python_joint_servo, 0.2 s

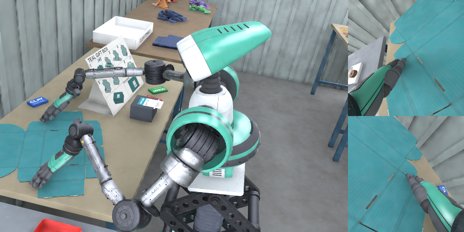R joints 89 28 -87 49 86 -58 -4, 688 -203 811, -19 -9 -98, 89 41 -21, 30, tips 56 104 74, 27 144 97, 4 155 100, -18 145 98, -40 123 85. L joints 38 25 -31 108 16 -105 57, 515 161 809, -20 -10 -98, -89 -41 22, 31, tips 55 -104 74, 27 -143 97, 2 -157 98, -18 -145 98, -39 -120 89. Torso joints 204. Base. Camera 28 1067 1683, 12 -86 -50, -97 -20 12
right.servo_j([1.559, 0.489, -1.522, 0.858, 1.501, -1.007, -0.074])
right.gripper.move(0.030)
right.move_thumb(0.056, 0.104, 0.074)
right.move_index(0.027, 0.144, 0.097)
right.move_middle(0.004, 0.155, 0.100)
right.move_ring(-0.018, 0.145, 0.098)
right.move_little(-0.040, 0.123, 0.085)
left.servo_j([0.667, 0.431, -0.534, 1.888, 0.283, -1.833, 0.987])
left.gripper.move(0.031)
left.move_thumb(0.055, -0.104, 0.074)
left.move_index(0.027, -0.143, 0.097)
left.move_middle(0.002, -0.157, 0.098)
left.move_ring(-0.018, -0.145, 0.098)
left.move_little(-0.039, -0.120, 0.089)
torso.move(0.204)
base.move(0.000, 0.000, 0.000)

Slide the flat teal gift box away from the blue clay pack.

right.servo_j([1.557, 0.541, -1.530, 0.958, 1.477, -1.006, -0.017])
right.gripper.move(0.029)
right.move_thumb(0.056, 0.105, 0.074)
right.move_index(0.027, 0.143, 0.098)
right.move_middle(0.004, 0.153, 0.102)
right.move_ring(-0.018, 0.144, 0.098)
left.servo_j([0.658, 0.419, -0.547, 1.903, 0.278, -1.848, 1.001])
left.gripper.move(0.030)
left.move_thumb(0.056, -0.104, 0.074)
left.move_middle(0.005, -0.154, 0.102)
left.move_ring(-0.018, -0.144, 0.098)
